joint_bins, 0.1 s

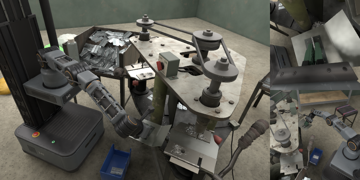R joints 23 78 34 49 79 70, 694 -113 610, 24 71 -66, 95 -31 1, 5. Torso joints 231. Camera 856 -696 1267, -29 76 -59, 92 38 3

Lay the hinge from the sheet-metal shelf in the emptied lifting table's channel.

128 125 133 128 127 127 0 128
